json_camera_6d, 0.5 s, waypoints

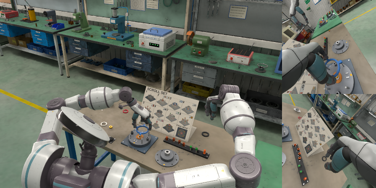R 428 130 1441, 0 87 49, -10 -49 87, 21, tips 22 37 154, 34 79 155, 9 79 155. L 8 218 1565, 0 87 49, -96 -13 24, 54, tips 22 -8 153, 21 -110 154, 8 -55 79. Base. Camera 1104, 0 -87 -50
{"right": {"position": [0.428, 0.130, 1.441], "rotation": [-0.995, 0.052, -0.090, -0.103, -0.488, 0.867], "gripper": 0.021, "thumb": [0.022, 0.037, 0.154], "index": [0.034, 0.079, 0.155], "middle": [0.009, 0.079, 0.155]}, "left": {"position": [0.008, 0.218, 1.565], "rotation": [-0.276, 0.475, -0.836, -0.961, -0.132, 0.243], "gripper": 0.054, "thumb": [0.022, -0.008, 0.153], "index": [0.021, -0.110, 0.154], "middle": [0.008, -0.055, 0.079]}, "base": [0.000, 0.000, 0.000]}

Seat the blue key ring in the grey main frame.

{"right": {"position": [0.428, 0.130, 1.441], "rotation": [-0.995, 0.052, -0.089, -0.103, -0.487, 0.867], "gripper": 0.021, "thumb": [0.022, 0.038, 0.154], "index": [0.034, 0.079, 0.155], "middle": [0.009, 0.079, 0.155]}, "left": {"position": [-0.009, 0.254, 1.603], "rotation": [-0.277, 0.473, -0.836, -0.961, -0.138, 0.240], "gripper": 0.039, "thumb": [0.022, -0.017, 0.153], "index": [0.022, -0.101, 0.155], "middle": [0.008, -0.055, 0.079]}, "base": [0.000, 0.000, 0.000]}
